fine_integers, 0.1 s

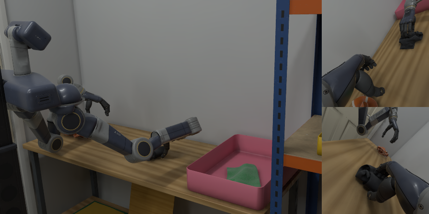R 555 -138 828, -8 38 -92, -21 90 38, 54, tips 15 13 124, 21 84 126, 4 80 125, -12 83 122, -27 83 111. L 466 187 963, 13 -6 -99, -90 41 -14, 70, tips 15 -4 124, 21 -89 125, 4 -89 125, -13 -90 122, -28 -91 108. Base. Camera -558 -1392 1522, 65 71 -28, 73 -69 -5
55480,-13759,82767,3431,-30229,-6054,5379,1509,1323,12414,2087,8377,12565,391,8028,12523,-1235,8308,12187,-2682,8258,11094,46609,18666,96333,-16517,25786,-1792,6986,1494,-445,12418,2099,-8925,12502,423,-8937,12501,-1251,-8987,12160,-2767,-9123,10815,0,0,0

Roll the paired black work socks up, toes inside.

55364,-13519,82496,3558,-30181,-6057,4630,1516,1723,12414,2087,7924,12565,391,7525,12523,-1235,7808,12187,-2780,8809,10893,46641,18655,96308,-16519,25790,-1787,6983,1500,-415,12422,2097,-8974,12485,412,-9006,12506,-1247,-8991,12156,-2758,-9129,10812,3,1,1
